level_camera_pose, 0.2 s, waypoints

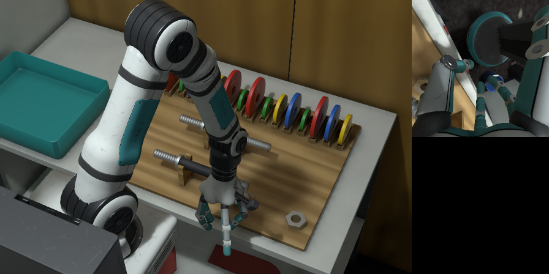R -15 1267 901, -12 97 -23, -98 -8 16, 37, tips 0 -34 147, 113 -37 129, 13 19 147, -13 19 147, -113 -37 129. Base. Camera 1354, -2 73 69, 100 3 0
R496817475488597477402492516037t500500500i500500500m500500500r500500500l500500500 B500500500

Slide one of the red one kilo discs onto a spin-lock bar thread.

R497817475488597477402492516026t500511500m498497500r502497500
